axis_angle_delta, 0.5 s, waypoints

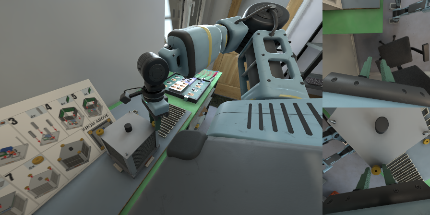R 360 -292 975, 1 0 -100, 90 -44 1, 33. L 346 381 1083, 0 0 -100, -97 25 0, 26. Base. Head -55 38. Camera 178 -71 1277, 45 -65 -62, -82 -57 0

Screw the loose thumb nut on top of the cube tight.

right rotation: 0.00 0.00 1.00 33.7
left position: 0.0 0.0 0.0
